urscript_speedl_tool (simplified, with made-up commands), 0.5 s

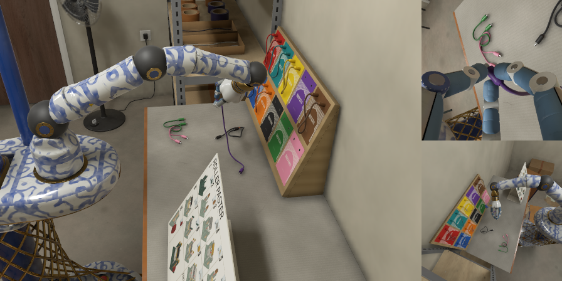R 26 743 1317, -42 69 59, 40 73 -56, 10, tips 0 -14 147, 11 5 147, -11 6 147. Base. Camera 963, 0 57 82, 100 1 0

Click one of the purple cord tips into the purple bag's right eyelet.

speedl(in_tool([-0.005, -0.144, -0.179, 0.00, 0.00, 0.00]), a=5)
rq_move(255)
set_thumb([0.000, 0.000, 0.000])
set_index([0.000, 0.000, 0.000])
set_middle([0.000, 0.000, 0.000])
set_base([0.000, 0.000, 0.000])
